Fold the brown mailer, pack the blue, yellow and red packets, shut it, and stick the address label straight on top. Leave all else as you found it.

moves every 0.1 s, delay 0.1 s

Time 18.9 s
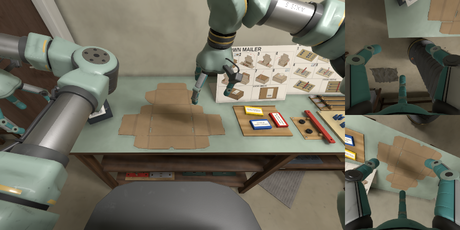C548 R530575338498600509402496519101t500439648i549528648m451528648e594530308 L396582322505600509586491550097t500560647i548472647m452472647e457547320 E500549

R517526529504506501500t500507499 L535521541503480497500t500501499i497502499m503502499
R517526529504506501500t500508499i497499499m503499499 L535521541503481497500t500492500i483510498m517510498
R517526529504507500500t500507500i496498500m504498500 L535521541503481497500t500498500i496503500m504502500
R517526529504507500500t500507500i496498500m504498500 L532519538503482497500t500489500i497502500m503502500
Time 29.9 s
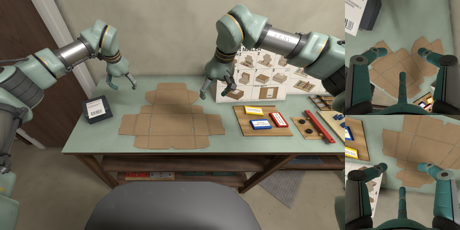C548 R540591357499599517405493532075t500454647i539523647m461523647e599542308 L448603386500596527501473596076t500546646i540477646m460478647e407554312 E500549

hold
R505510508501502501500t500503500i497498500m503498500 L501504498t500497500i497501500m503501500
R511520518502504501500i495497499m505497499 L500511498t500496500i495502500m505502499
R516530527503506501500t500513498i484491496m516491496 L500516499t500487498i484509497m516509496
R517532531504507501500t500506500i496498500m504498500 L500519499t500494500i495503500m505503500
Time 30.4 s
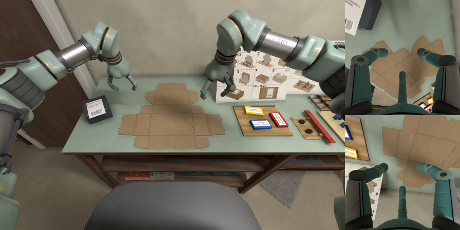C548 R542594360498598518406492534068t500457646i536520646m464520646e600544308 L448605386500596527501473596069t500543646i536479646m464479646e407555312 E500549

R518534531504507501500t500504500i497499501m503499501 L500519499t500496501i497502501m503502501
R518534531504507501500t500503501i499499502m501499502 L501519498t500497501i498501501m501501502
R517534530504507501500m503498501 L500519498m503502501
R517533529504507501500t500508500i493496500m507496500 L500519498t500492500i493504500m507504500
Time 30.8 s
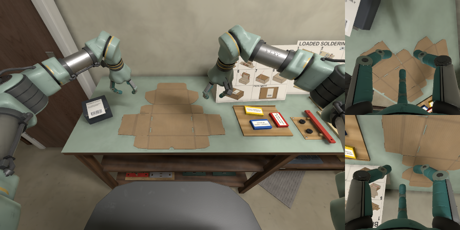C548 R548605370499598521409490541053t500465646i530517647m470517647e599552308 L448612386500596527501473596053t500535647i530483646m470483647e407559311 E500549

R515534526504507501500t500505500i496498500m505498500 L500521498t500495500i496502500m505502500
R514534524504507501500t500505500i495498500m505497500 L500522499t500495500i496502500m505503500
R512535520504506500500t500504500i496498500m504497500 L500525499t500495500i496503500m504503500
R510535517503504500500t500505500i496497500m504497500 L500527499t500495500m504503500
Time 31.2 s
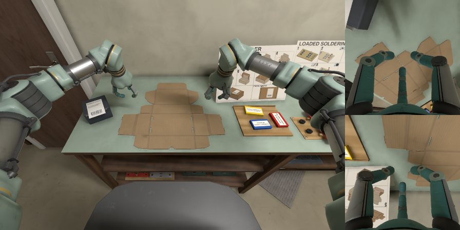C548 R552617379499597525413487547040t500472646i524514647m476514647e597559309 L448619386500596527501473596040t500529647i524485646m476486647e407563311 E500549

R508536513t500505500i496498500m503498500 L500529498t500495500i496503500m503502500
R506535509t500506498i492495497m508496497 L500530498t500495499i494503498m507504498
R504536505t500501500i499499500m501500500 L500532498t500499500i498501500m501500500
R502536502 L500534498
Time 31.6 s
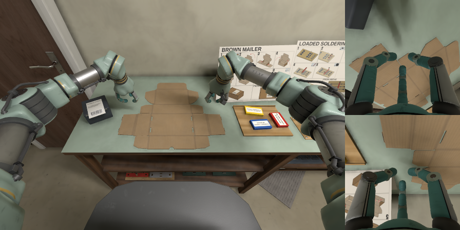C548 R555628384500596527414487549026t500478645i518510645m482510645e595566309 L448628386500596527501473596027t500522646i519489646m482490646e408568311 E500549

R501537500 L500536498
R500534499 L500534499
R500525499 L500525498
hold
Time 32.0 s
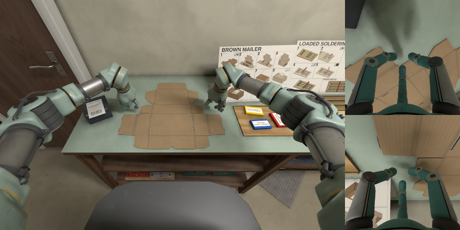C548 R555640384500596527414486549030t500477646i520511646m480511647e593573308 L448640386500596527501473596030t500523646i520489646m480488647e410575310 E500549

hold
hold
hold
R500500498 L500500499
R500505498 L500505499
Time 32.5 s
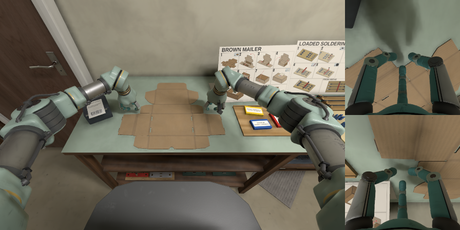C548 R555642385500596527414486549030t500477646i520511647m480512647e592576308 L448642386500596527501473596030t500523646i520489646m480488647e411577309 E500549

R500509498 L500510498
R500510498 L500512498
R500508498 L499510498
R500504498 L500506498
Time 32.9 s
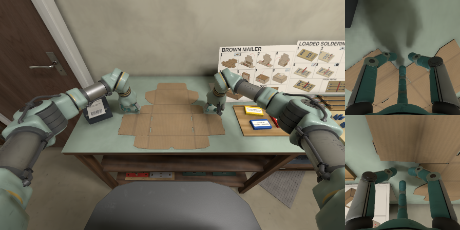C548 R555645384500596527414486549030t500477646i520511647m480512647e591577308 L448645386500596527501473596030t500523646i520489646m480488647e411578309 E500549

R500502498 L500503498
R500501496 L500502496
R500501493 L500502493
R500501487 L500503487
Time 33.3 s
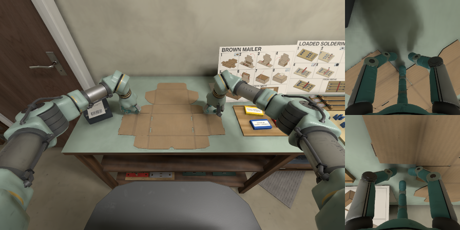C548 R555646384500596527414486549030t500477646i520511647m480512647e591578308 L448647386501596528501472596030t500523646i520489646m480489646e411579309 E500549

R500500480 L500502480
R500500472 L500501471i501498501
R500500466 L500501465m499497501
R500500462 L499501461i502497501
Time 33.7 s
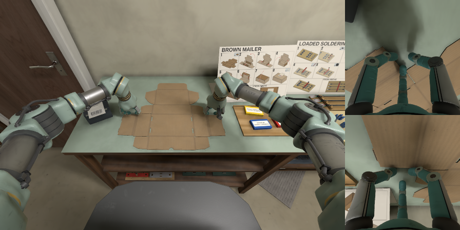C548 R555647379500596528414486549030t500477646i520512646m480512647e595579306 L448647381501596528501472596028t500523646i519491646m481491646e408580307 E500549

R500500461 L499501460i502496501m498496501
R500500460 L499501459
R500500461t500499501 L500501459
R500500460 L500502459i502496502m499496502
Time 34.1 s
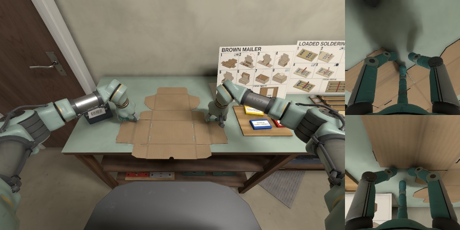C548 R555647368500596528414486549029t500478646i519512646m480512647e603579301 L448647370500596528501472596029t500523647i519490646m480490646e399580302 E500549

R500500460 L500502459
R500500461 L500502459
R500500464 L500502461m498495501
R500500474t500498501 L499502471i502496501
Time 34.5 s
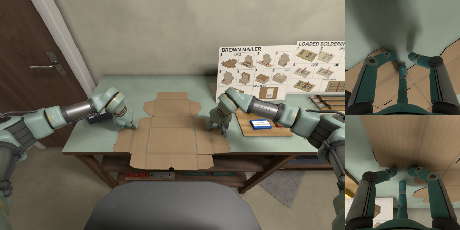C548 R555647356500596528414486549029t500478646i519512646m480512647e609580296 L448647358501596528501472596029t500523647i520489647m481490647e393581297 E500549

hold
Ri502500501 Li502495501
Rt500498501
hold
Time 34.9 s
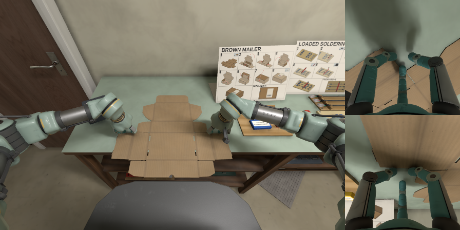C548 R555647351500596528414486549029t500478647i519512646m480512647e612580294 L448647352501596528501472596030t500523647i520489647m480489646e390581295 E500549

Rt500497501
Ri502500500
hold
R500499498500500501500 L501500496t500501500i503495501m497495501
R498488497499501503500 L505490495499499498500
R497478495497502507500 L510480493498497496500t500503500i505494501m495494501
